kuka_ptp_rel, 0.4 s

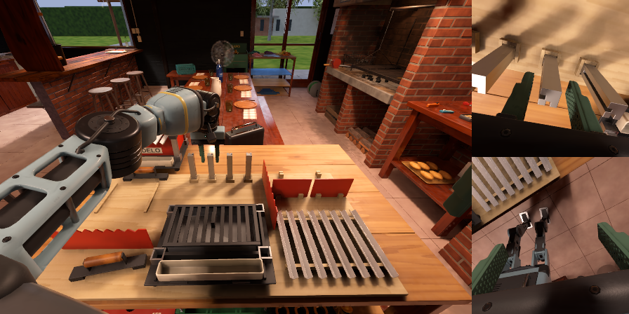R joints -12 137 43 113 -46 83 -133, 350 -253 334, 0 0 -100, 0 -100 0, 110. L joints 104 18 -107 34 -75 85 32, 639 286 116, 0 1 -100, -32 95 1, 40. Torso joints 511. Base. Head 17 34. Camera 105 26 525, 79 24 -57, 29 -96 0

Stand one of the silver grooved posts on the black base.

R: PTP_REL {A1 -0.06, A2 0.06, A3 0.01, A4 -0.06, A5 0.01, A6 -0.02, A7 -0.01}
L: PTP_REL {A1 -0.74, A2 -0.14, A3 -0.04, A4 -0.35, A5 -0.12, A6 -0.63, A7 -0.18}
